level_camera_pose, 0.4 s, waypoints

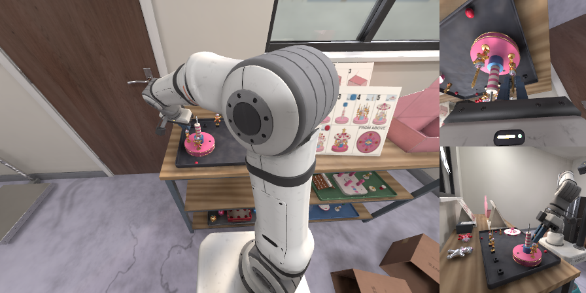R -148 391 514, 14 88 46, -96 0 28, 12. Base. Camera 518, 0 71 71, 100 0 0
R463598379514588546404500528012 B500500500

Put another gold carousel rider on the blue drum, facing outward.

R463597378514588546404500528026
